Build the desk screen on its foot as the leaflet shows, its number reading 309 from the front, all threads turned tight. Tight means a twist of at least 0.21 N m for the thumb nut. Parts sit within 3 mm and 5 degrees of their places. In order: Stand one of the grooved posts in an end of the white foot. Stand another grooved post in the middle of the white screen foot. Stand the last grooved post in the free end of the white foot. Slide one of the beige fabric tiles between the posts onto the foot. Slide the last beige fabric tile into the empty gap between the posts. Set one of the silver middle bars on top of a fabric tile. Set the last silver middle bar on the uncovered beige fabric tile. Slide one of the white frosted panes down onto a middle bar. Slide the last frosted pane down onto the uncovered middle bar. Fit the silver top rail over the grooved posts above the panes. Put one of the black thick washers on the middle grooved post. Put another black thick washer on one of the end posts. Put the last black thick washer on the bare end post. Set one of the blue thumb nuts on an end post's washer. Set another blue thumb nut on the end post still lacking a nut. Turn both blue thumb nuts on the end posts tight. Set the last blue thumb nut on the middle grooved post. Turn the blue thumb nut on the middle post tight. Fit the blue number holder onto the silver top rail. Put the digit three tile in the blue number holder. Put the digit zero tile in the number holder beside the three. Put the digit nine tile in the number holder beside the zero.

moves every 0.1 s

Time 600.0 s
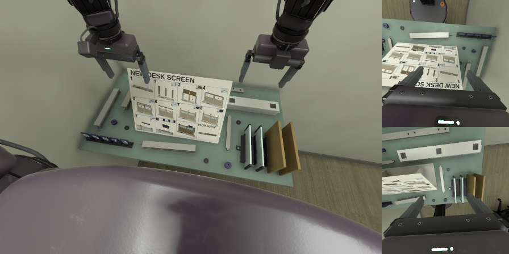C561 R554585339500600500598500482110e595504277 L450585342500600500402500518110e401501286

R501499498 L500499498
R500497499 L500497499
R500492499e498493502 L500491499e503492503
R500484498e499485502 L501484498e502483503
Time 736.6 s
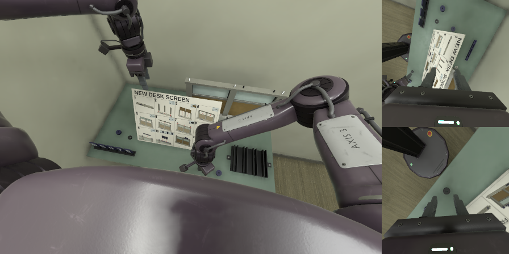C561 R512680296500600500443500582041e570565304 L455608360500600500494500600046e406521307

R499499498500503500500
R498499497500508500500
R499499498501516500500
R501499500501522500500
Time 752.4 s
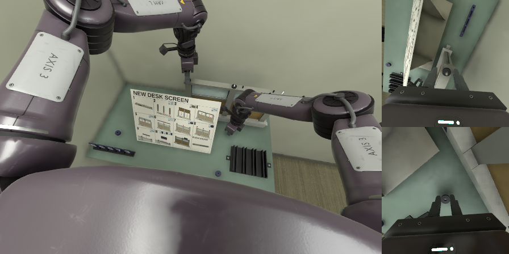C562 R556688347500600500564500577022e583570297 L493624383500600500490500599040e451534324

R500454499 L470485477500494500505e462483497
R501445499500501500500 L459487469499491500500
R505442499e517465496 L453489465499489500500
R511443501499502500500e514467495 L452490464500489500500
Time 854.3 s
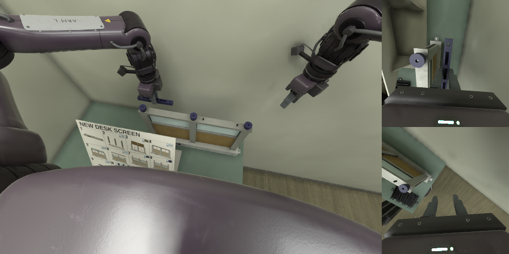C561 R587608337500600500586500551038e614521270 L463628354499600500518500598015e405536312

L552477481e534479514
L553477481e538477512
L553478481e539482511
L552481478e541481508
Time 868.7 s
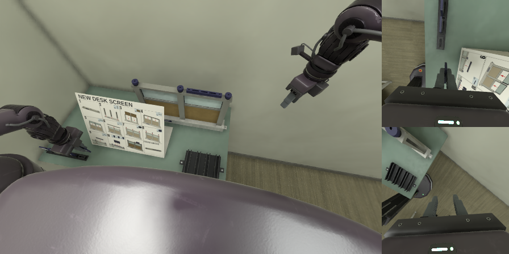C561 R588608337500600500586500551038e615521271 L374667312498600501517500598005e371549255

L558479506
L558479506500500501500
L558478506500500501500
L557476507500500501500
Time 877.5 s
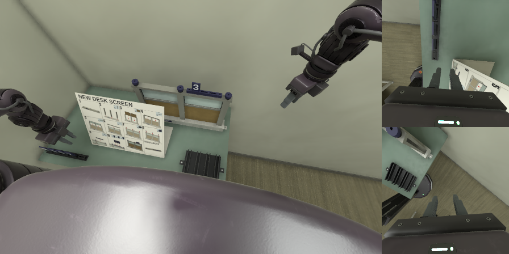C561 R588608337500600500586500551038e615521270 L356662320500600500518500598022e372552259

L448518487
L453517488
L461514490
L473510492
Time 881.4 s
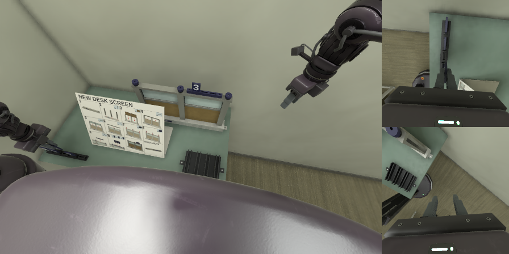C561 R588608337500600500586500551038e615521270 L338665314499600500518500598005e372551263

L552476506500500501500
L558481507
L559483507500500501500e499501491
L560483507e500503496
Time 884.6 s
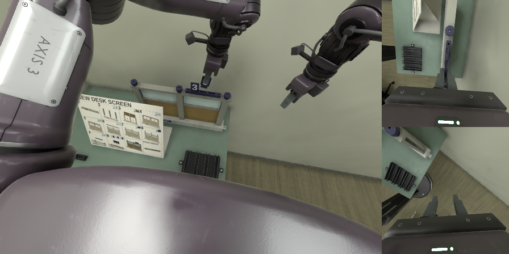C561 R587608337500600500586500551038e613520269 L514608363485599502517501598005e467517315

L500508501
L498504499
hold
hold
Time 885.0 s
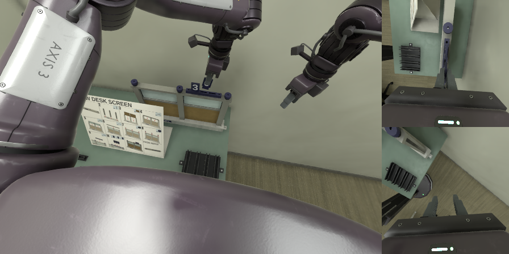C561 R587608336500600500586500551038e614520269 L515610364485599503518500598005e470519315

hold
hold
hold
L495500499
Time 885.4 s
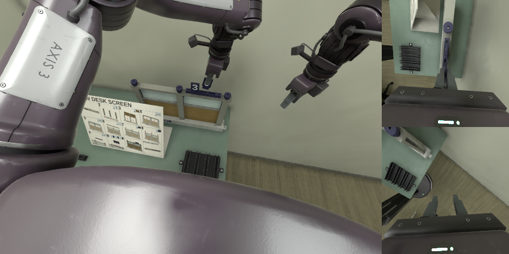C561 R587608337500600500586500551038e614520269 L515610364484599503518500598005e469519315

hold
L496499498
hold
hold
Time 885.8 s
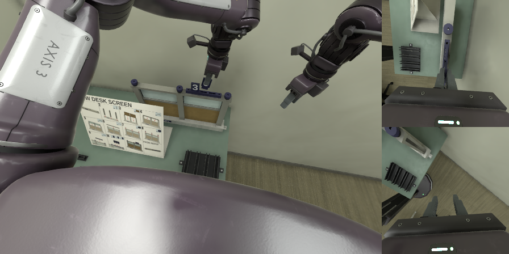C561 R587608337500600500586500551038e614520269 L515610364485599503518500598005e468519315

hold
L498502498
L497505498500501500500
L496506499
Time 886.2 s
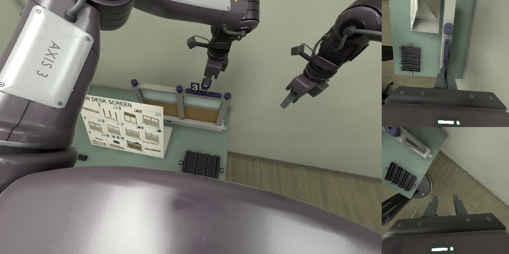C561 R587608337500600500586500551038e614520269 L514611364484599503518500598005e468519316

L496506499
L497506498
L498506498
L498505498
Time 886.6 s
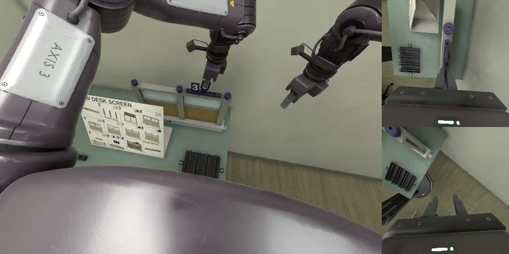C561 R587608337500600500586500551038e614520269 L514614364484599503518500598005e468521316

L499503498
L500501498500500499500
L500500499499500498500
L499500499499500496500
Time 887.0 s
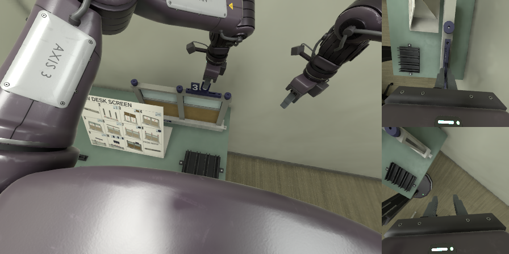C561 R587608337500600500586500551038e614520269 L514615364485599502518501598005e468522317

L498502499499500493500
L496503499498500490500
L496505499498500489500
L497506499499500493500
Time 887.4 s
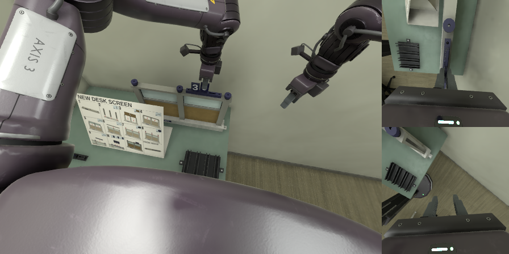C561 R587608337500600500586500551038e614521269 L513617364498600500518500598005e457522320

L498506498
hold
L499501498500500500500
hold
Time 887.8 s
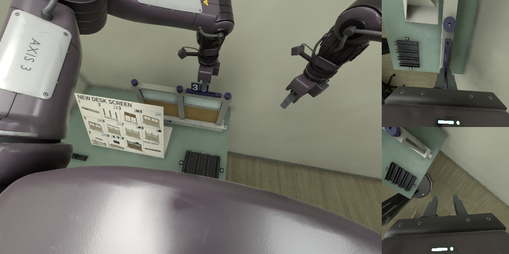C561 R587608337500600500586500551038e614521269 L513618364500600500518500598005e455523321

hold
L499501499499500500517
hold
hold
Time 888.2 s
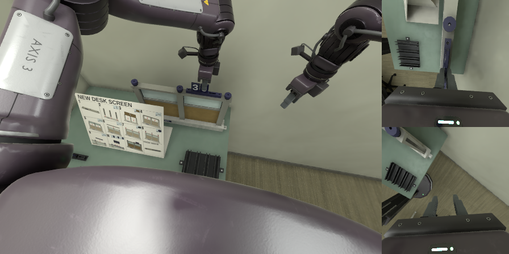C561 R587608337500600500586500551038e614521269 L513618364500600499518501598005e456523321

hold
hold
hold
L497498498
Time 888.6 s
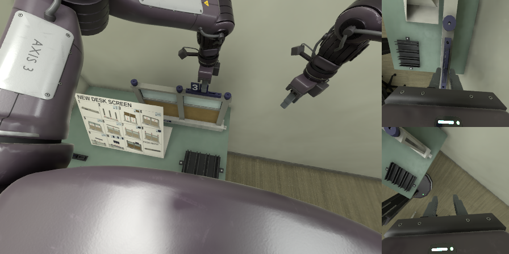C561 R587608337500600500586500551038e614520269 L513618364500600499518501598022e456523320

L497492498
L497486498
L494478497500498500500
L488474496500496500500
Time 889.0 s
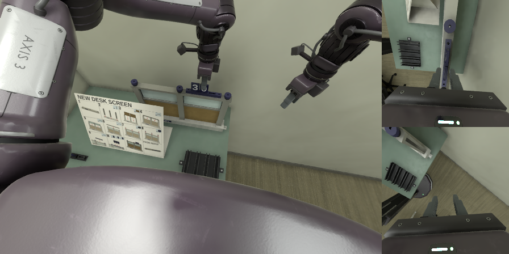C561 R587608336500600500586500551038e614520269 L512613363500600499517501599022e454520319

L476479492500491500500e478487496
L463489488500485500500e465492498
L452501485500480500500e455499499
L445510484500478500500e450505497
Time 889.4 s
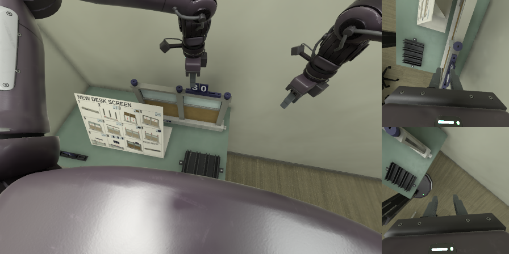C561 R587608337500600500586500551038e613520269 L498608359500600500496500600022e438516318

L443514483500477500500e449509494
L444514482500476500500e450511491
L445513482500477500500e452512487
L445513482499477500500e454513483
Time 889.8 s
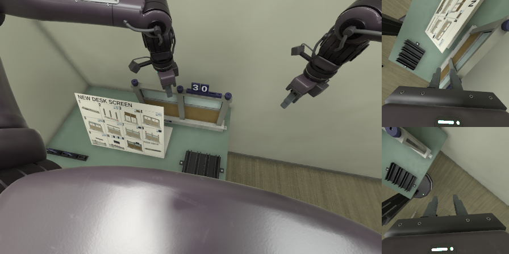C561 R587608337500600500586500551038e614521269 L474614352500600500461500592022e414520312

L445513482499477500500e457514480
L445514482500476501500
L445515483500475501500
L446517485500475500500
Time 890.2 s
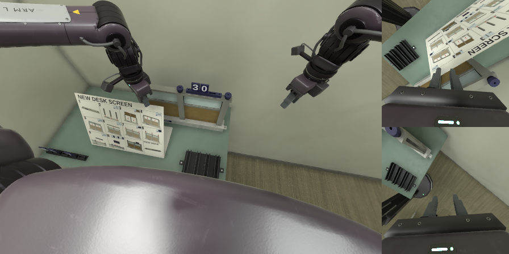C561 R587608337500600500586500551038e614521269 L453620345500600500434500575022e394528301

L446519486500473500500
L447521487500471501500e472521470
L447522488500471501500e477522470
L448523489500471500500e478530468
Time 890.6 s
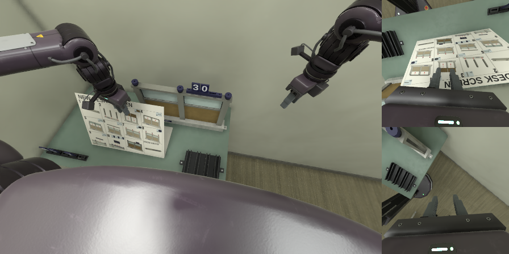C561 R587608337500600500586500551038e615521270 L426630339500600500407500536022e380539286

L448523488500470500500e482531467
L446523487500470501500e487523469
L447523488500470501500
L448522488500470501500
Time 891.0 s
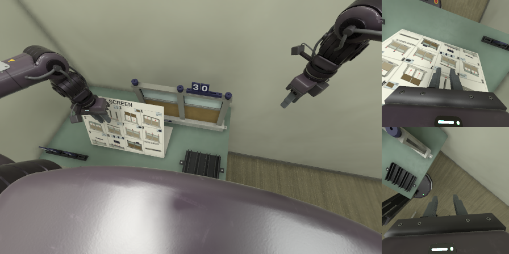C561 R587607337500600500586500551038e615520270 L403641334500600499400500491022e374550270

L448522488500471501500e494507480
L448521488500471500500e496502484
L448521487500470501500e497501488
L448521486500470501500e498500491
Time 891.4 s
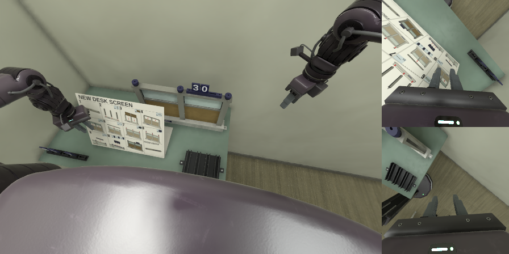C561 R588608337500600500586500551038e615521270 L382650329501600499412500452022e372554261

L448520485501470501500
L448519485501470501500
L449519485500470500500
L449519485500471500500
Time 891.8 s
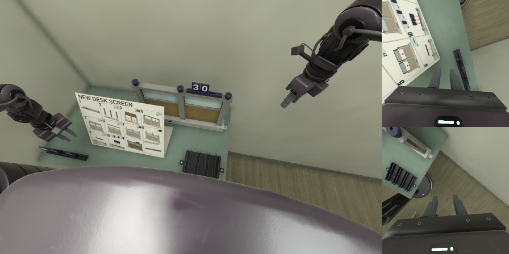C561 R588608337500600500586500551038e615521270 L356660322501600499448500415022e372553260

L454518487501474501500
L462515488501478501500
L474510491500485501500
L485506494500491501500
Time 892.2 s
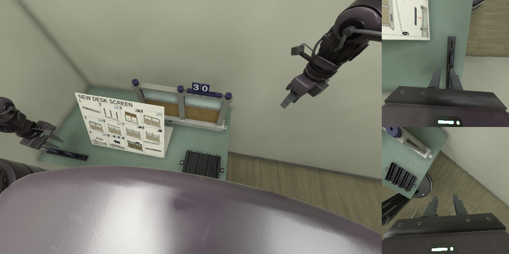C561 R588608337500600500586500551038e615521270 L339667317501600499478499402022e373553266

L494502497
hold
hold
L501499499500500500500
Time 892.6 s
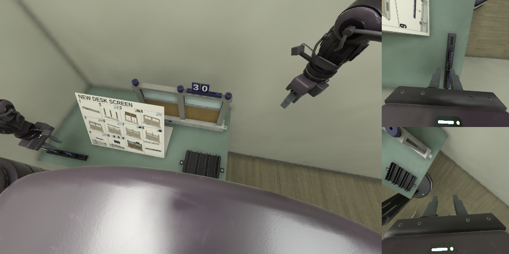C561 R588608337500600500586500551038e615521270 L337668317500600500482500402022e373553268

hold
hold
hold
hold
L502498498
